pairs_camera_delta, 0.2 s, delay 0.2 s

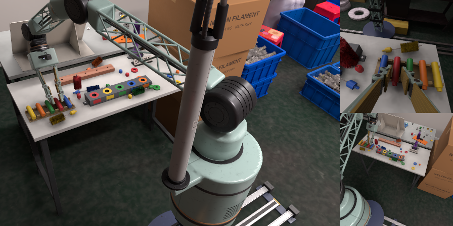R -570 -74 1565, 25 95 20, -82 31 -49, 30. Base. Camera 1858, 11 -74 -67

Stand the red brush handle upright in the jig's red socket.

position x=+0 y=+0 z=+0 rotation rx=+0.1 ry=+0.0 rz=+0.0 grip=-14 | base forward=+0 left=+0 turn_left=+0.0
